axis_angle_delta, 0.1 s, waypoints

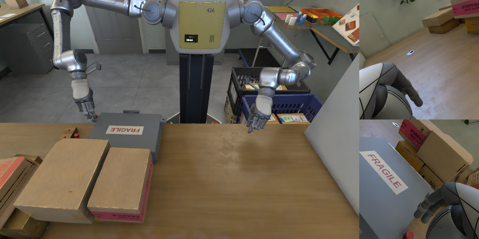R 468 -500 125, 0 0 -100, 96 27 0, 55, tips 13 15 134, 25 85 135, 7 86 135, -11 43 71. L 527 213 94, 13 -23 -96, -98 12 -16, 16, tips 15 -28 134, 16 -73 136, 7 -47 80, -11 -43 72. Base. Camera 1099 -71 682, -72 -3 -69, -3 100 -1

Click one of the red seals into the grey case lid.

right position: 0.0 0.0 -0.2; gripper: 4.2; thumb: 0.2 0.7 0.0; index: 0.0 -0.8 0.0; middle: 0.0 -0.7 0.0; ring: 0.0 0.0 0.0
left position: 0.0 0.1 0.0; rotation: -1.00 0.02 0.00 0.1; gripper: 1.6; thumb: 0.0 0.0 0.0; index: 0.0 0.0 0.0; middle: 0.0 0.1 -0.1; ring: 0.0 0.0 -0.1
base: 0.0 0.0 0.0
